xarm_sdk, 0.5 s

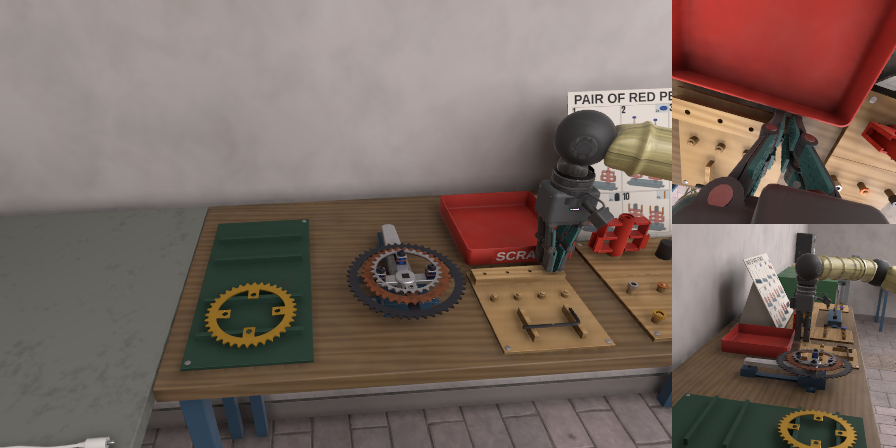R 679 -313 39, 0 0 -100, -18 -98 0, 8. Camera 119 229 558, 81 -20 -55, -25 -97 -2
arm.set_servo_cartesian([678.7, -313.5, 39.0, 179.8, 0.0, -10.3])
arm.set_gripper_position(58)

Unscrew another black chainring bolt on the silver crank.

arm.set_servo_cartesian([678.8, -313.8, 59.8, 179.8, 0.0, -10.3])
arm.set_gripper_position(172)
